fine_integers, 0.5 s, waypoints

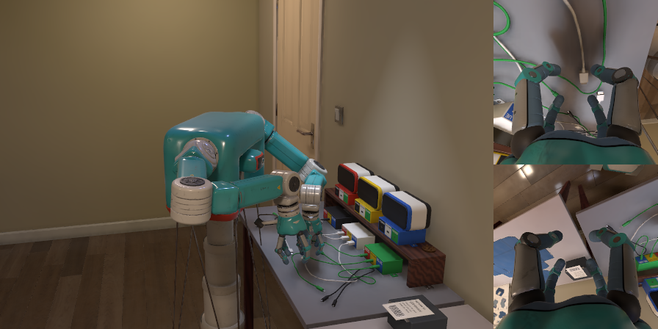R 348 -332 215, 16 2 -99, 62 78 12, 55, tips 0 -34 123, 34 0 123, 0 34 123, -34 0 123. L 327 37 64, -2 12 -99, -52 -85 -9, 61, tips 0 37 123, 37 0 123, 0 -37 123, -37 0 123. Base. Camera 570 -1514 816, -28 92 -27, 96 29 -1
34809,-33204,21527,9961,28250,1123,5517,0,-3412,12296,3402,0,12277,0,3444,12346,-3413,0,12270,32742,3717,6450,-29191,8222,751,6103,0,3728,12344,3716,0,12303,0,-3715,12329,-3738,0,12345,0,0,0

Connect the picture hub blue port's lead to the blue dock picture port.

34843,-33211,21498,9963,28249,1123,5516,0,-3501,12288,3369,0,12270,0,3466,12339,-3439,0,12273,31758,3598,5065,-29477,7203,818,5959,0,3628,12344,3776,0,12319,0,-3614,12329,-3702,0,12340,1,0,1
